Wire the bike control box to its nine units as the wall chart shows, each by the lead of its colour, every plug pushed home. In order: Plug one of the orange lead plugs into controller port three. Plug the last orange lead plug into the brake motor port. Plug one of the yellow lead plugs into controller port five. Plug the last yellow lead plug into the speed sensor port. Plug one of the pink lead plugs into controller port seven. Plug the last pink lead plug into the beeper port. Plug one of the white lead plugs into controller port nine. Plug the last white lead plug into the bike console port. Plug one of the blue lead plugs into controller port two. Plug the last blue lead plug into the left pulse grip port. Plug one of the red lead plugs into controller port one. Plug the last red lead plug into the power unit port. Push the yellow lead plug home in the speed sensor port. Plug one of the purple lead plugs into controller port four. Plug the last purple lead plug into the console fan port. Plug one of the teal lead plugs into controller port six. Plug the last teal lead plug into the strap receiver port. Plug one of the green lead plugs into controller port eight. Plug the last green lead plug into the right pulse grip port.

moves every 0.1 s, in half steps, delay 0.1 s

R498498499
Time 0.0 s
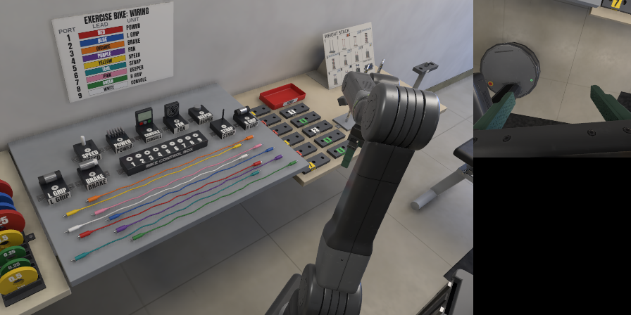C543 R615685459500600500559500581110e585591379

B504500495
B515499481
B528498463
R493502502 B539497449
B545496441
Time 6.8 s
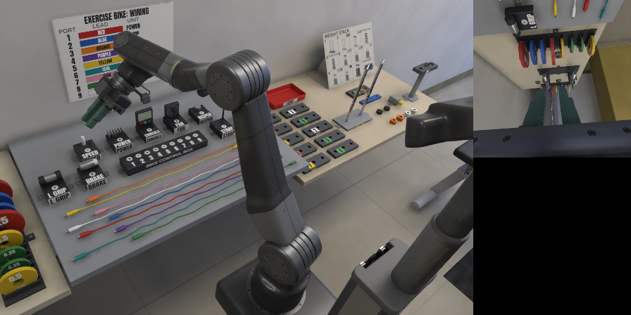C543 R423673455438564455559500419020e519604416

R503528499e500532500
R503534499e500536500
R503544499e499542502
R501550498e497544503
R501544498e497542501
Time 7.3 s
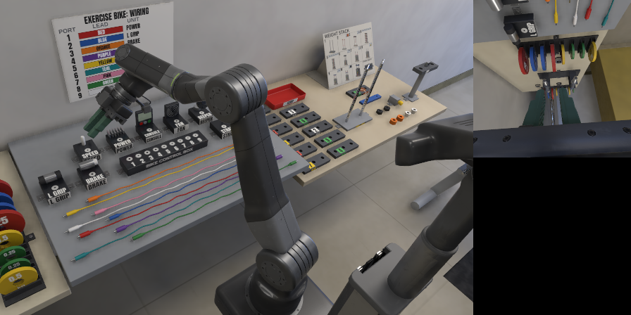C543 R423685455438564455559500419020e519615416

R503538499e500540500
R503536499e500540500
R503538499e500540500
R503540499e500540500
R503538499e500540500
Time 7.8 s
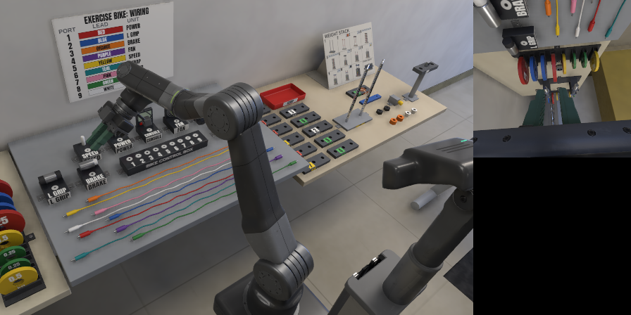C543 R423696455438564455559500419020e519627416

R500538500e500540500
R500536500e500540500
R503536499e500540500
R503538499e500540500
R503538499e500540500
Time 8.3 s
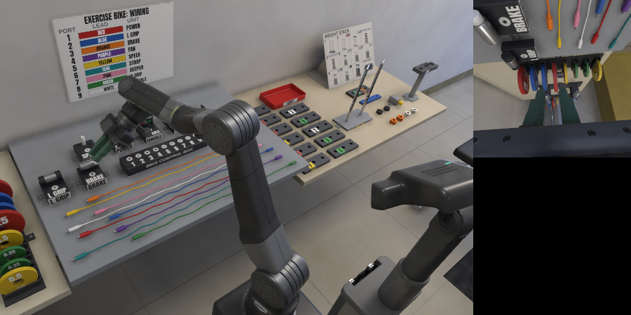C543 R423706455438564455559500419020e519636416

R501538498e500540500
R501536498e500540500
R503538499e500540500
R503538499e500540500
R503538499e500540500
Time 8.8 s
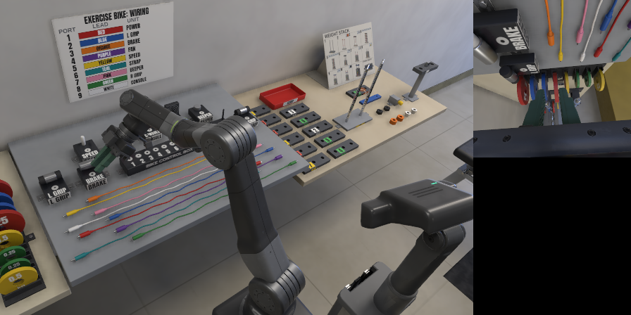C543 R423719455438564455559500419020e519649416

R501538498e500540500
R503536499e500540500
R503538499e500540500
R502538501e500540500
R500538500e500540500
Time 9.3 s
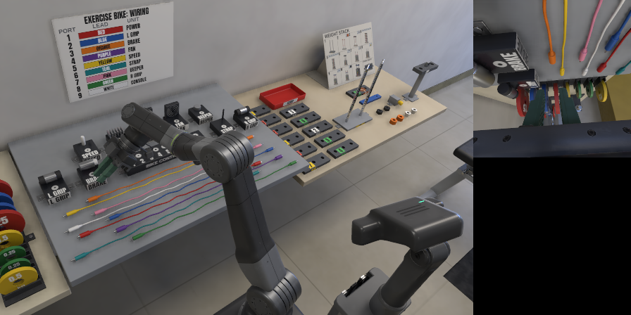C543 R423730455438564455559500419020e519660416

R501534498e501540498
R501528498e503538497
R503518499e503528497
R503510499e501514498
hold
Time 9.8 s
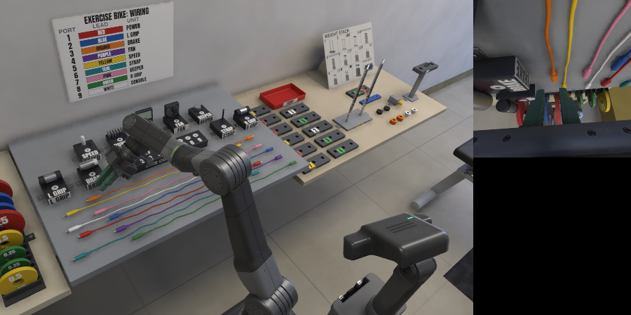C543 R423738455438564455559500419020e519668416

hold
R495506491
R489514485
R482522480502500501500
R480524479
